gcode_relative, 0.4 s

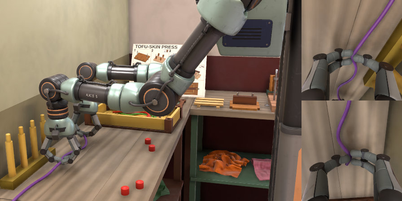R 591 -88 821, 6 16 -98, 100 0 7, 0, tips 0 -12 129, 12 5 131, -12 5 131. L 561 131 819, -2 -2 -100, 96 27 -2, 0, tips 0 12 129, 12 -5 131, -12 -6 131. Base. Camera 71 1040 1278, 23 -94 -26, -97 -23 0

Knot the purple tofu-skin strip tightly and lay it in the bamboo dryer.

T1 G91 G1 X-27.5 Y68.1 Z3.2 A22.2 B6.2 C-4.8 S0.1
T2 G91 G1 X-11.8 Y12.3 Z52.5 A-1.5 B0.7 C30.4 S0.0
T2 M100 (index) 0.0 1.0 -0.7
